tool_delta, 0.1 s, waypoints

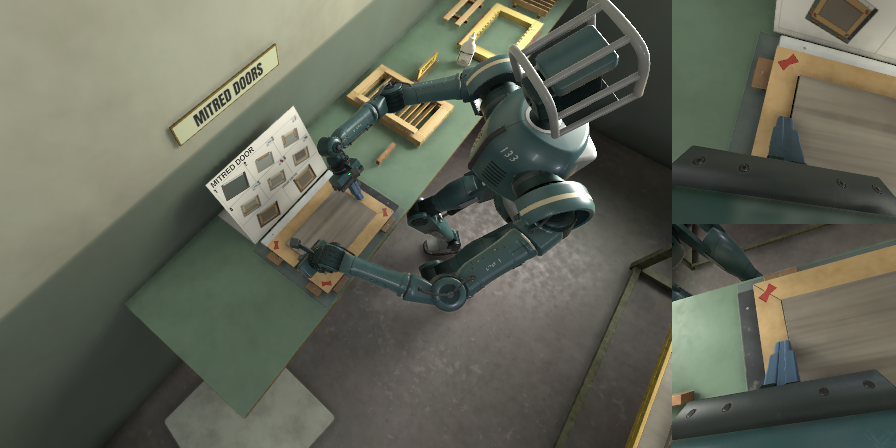R 90 1094 643, 47 81 -34, -61 2 -79, 0. L -91 1094 418, -43 85 32, 61 1 79, 0. Base. Camera 1131, 1 90 44, 100 -1 0

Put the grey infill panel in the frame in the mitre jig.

R501503499498502500501 L500504502498498500501 B500500500
